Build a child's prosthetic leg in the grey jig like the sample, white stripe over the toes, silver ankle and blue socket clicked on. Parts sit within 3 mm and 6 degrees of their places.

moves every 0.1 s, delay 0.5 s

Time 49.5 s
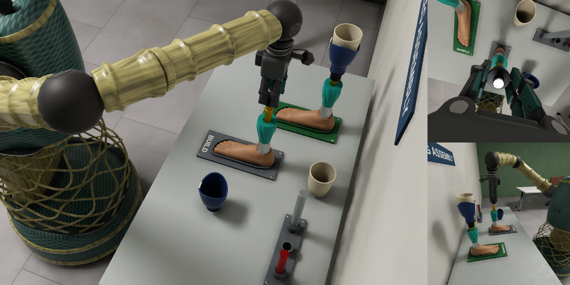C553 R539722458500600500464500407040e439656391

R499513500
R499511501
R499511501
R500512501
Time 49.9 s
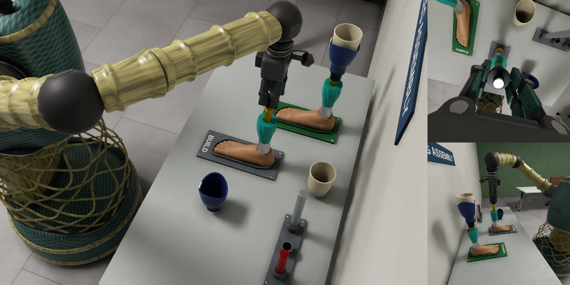C553 R539724458500600500464500407040e439656391

R500511500
R500508501
R500504501
hold
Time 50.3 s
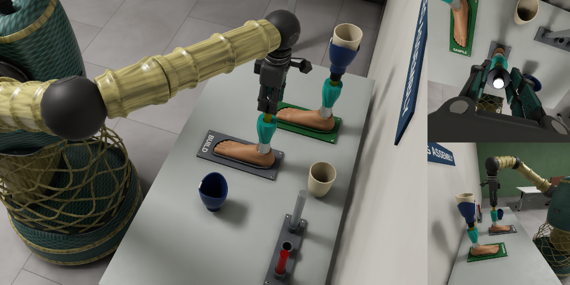C553 R539730458500600500464500407040e440659390

hold
R500501500500500500527
hold
hold
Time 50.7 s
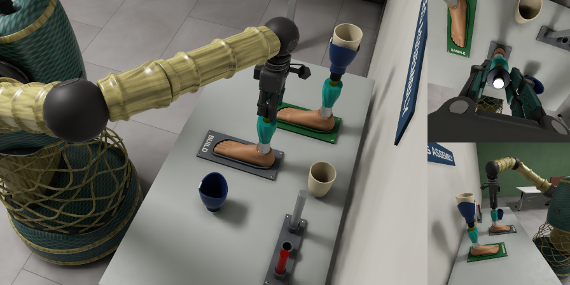C553 R539732458500600500464500407040e440660390

R499500501
hold
hold
hold
hold
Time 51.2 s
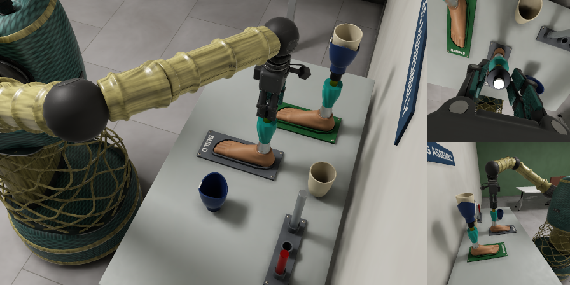C553 R539733458500600500464500407068e440660390

R500486500
R499472499
R493467494e488491495
R485471486
R476487474500499500500
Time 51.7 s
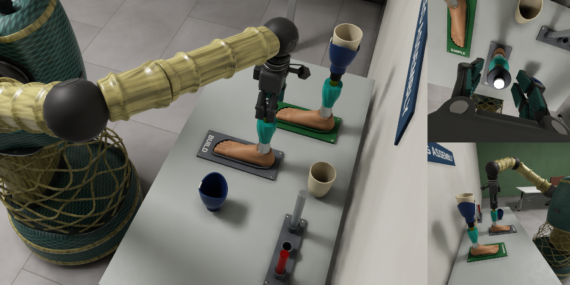C553 R539733458500600500464500407068e440660390

R469503468500498500540
R467515466500498500540e470509464
R469521467500499501540e472513465
R470525469500499501531e473514468
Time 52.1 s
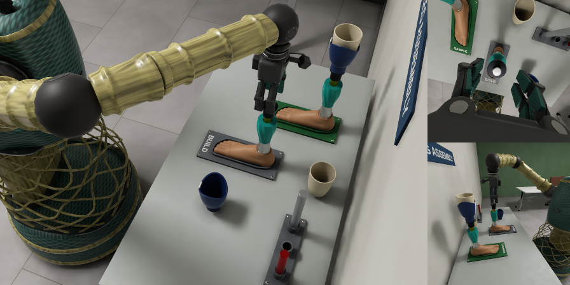C553 R536720455500600500464500407068e435656388

R471527471e474515470
R472530473500498501500
R474534474
R478538476500499501500
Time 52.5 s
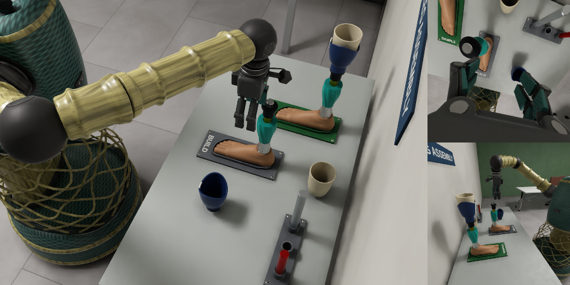C553 R520727438501600500467500406112e422659372

R480540480500499500500e485521479
R485540485500499500500e491521483
R490539489e496517489
R495532495e501513494
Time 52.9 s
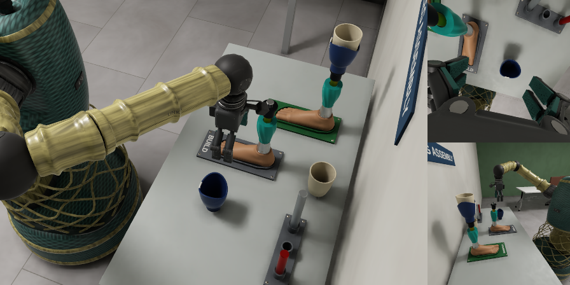C553 R508741426500600500469500405112e411666360

R498521499
R499510500
hold
hold
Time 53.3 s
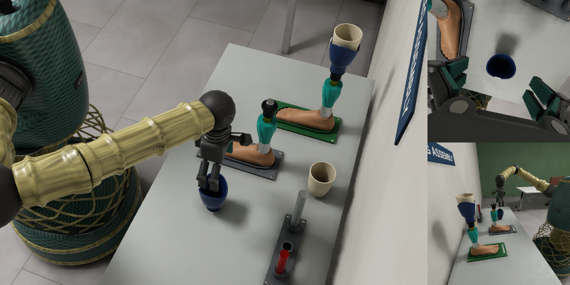C553 R503757420500600500470500405112e406674352

hold
hold
R500500501500499500500
R500508501
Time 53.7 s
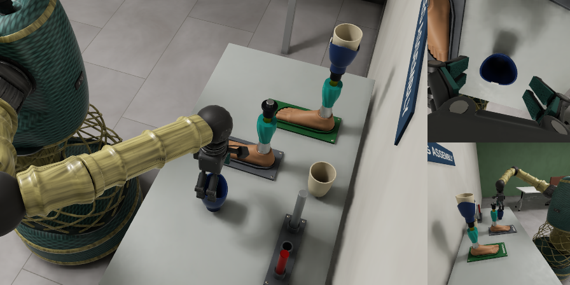C553 R502763419500600500470500405112e406677351

R500521501
R501530500
R500532500e509512499
R499528501e507512498
R500519500e505508499
R500511501e504505500
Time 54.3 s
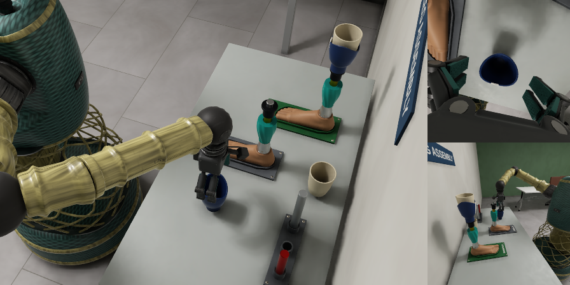C553 R502767419500600500471500404112e408678351

R500505501
hold
hold
R500500500500499500460
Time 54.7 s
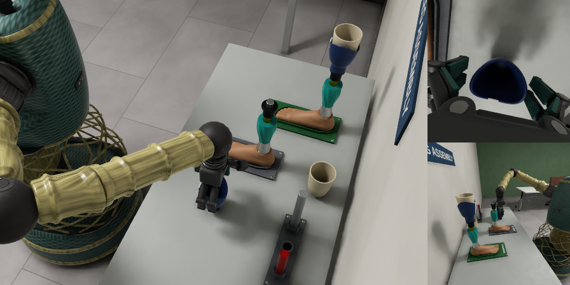C553 R502780419500600500471500404112e411682351

R500500500500499500460
R500500501500500500460
R500500501500500500460
R500500501499500500490
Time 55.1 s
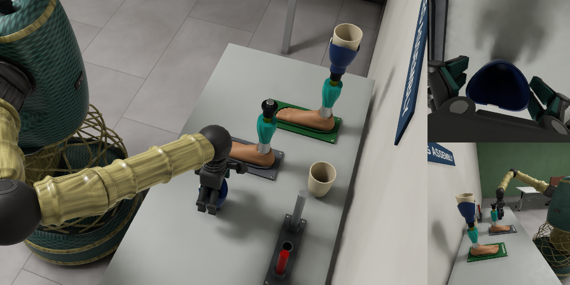C553 R502781419500600500471500404112e411683351

R500500500500500500490
R500500500500500500490
hold
hold
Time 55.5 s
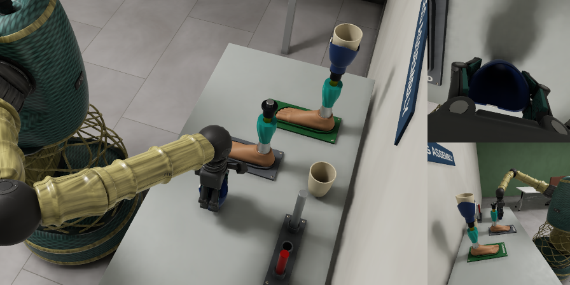C553 R502781419500600500472500404078e411683351

hold
hold
R500485501
R500470502
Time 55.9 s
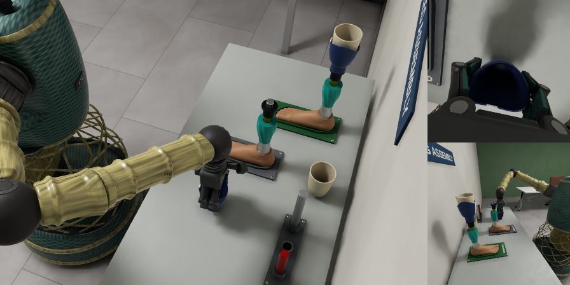C553 R502781419500600500472500404078e412683351

R502457504e492486503
R505451506500501500500e494484505
R509449508e499481509
R512449512500501500500e504479513
R514452515e508479516
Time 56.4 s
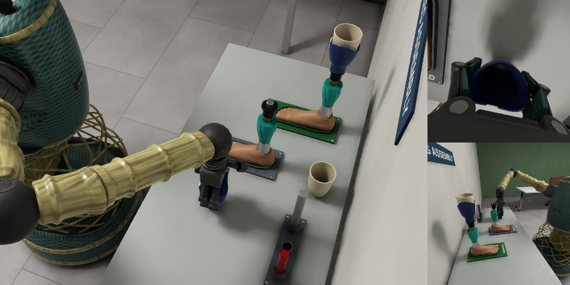C553 R502775419500600500472500404078e410680351

R516453517499501500500e511479519
R518455519500502500500
R520457521
R521458523500501500500
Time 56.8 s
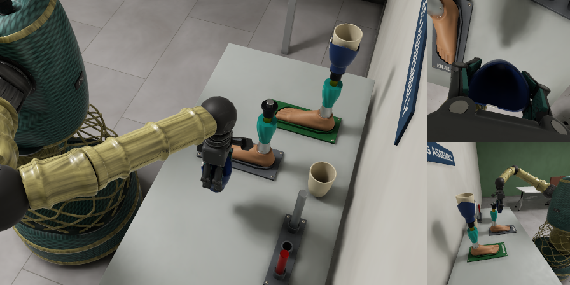C553 R506753423500600500470500404078e409672355

R523460524e519483526
R525461525500501500500e521485528
R526464526500501500500e522485530
R527466528500501500500e523486532
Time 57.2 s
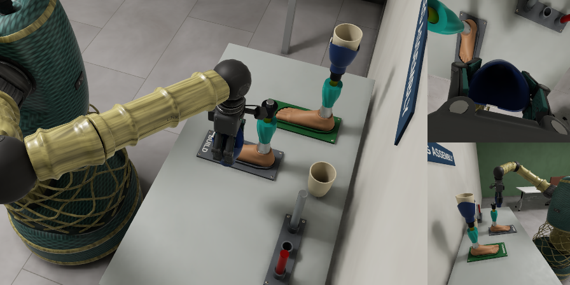C553 R514733431500600500468500405078e414663364

R527469530500501499500e524488534
R528476530499501499500e525491534
R527485528
R519499519500501500500
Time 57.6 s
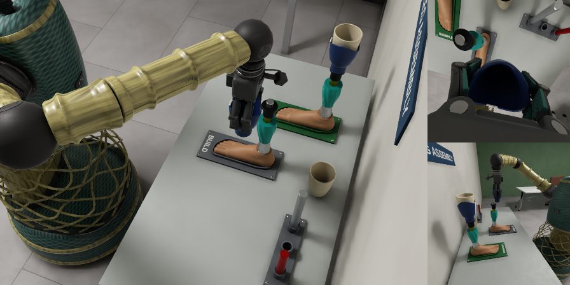C553 R526714444499600500467500406078e423655377

R510511510
R503510502
R500503500
hold
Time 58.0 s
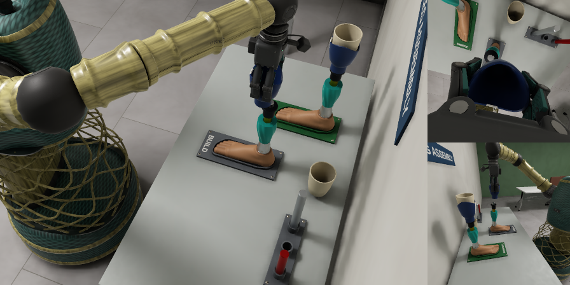C553 R537705455500600500466499406078e434651392

hold
R499507500
R498513499500499499500
R498513499
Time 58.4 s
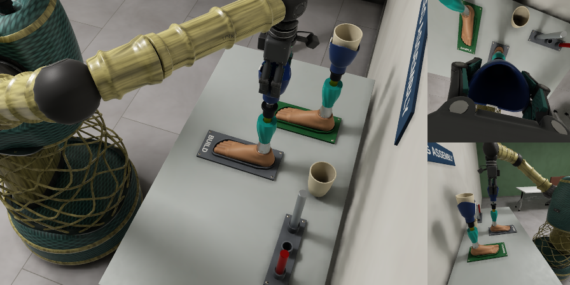C553 R539708458500600500465500406078e437652394

R498509500
R500508501
R500508501
R499509501
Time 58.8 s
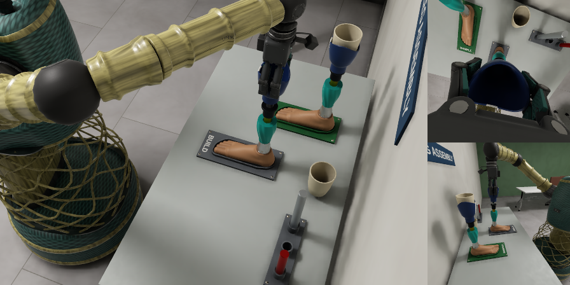C553 R539711458500600500466500406078e437653393

R499508500
R500512500
R501516500
R501519500e505509497
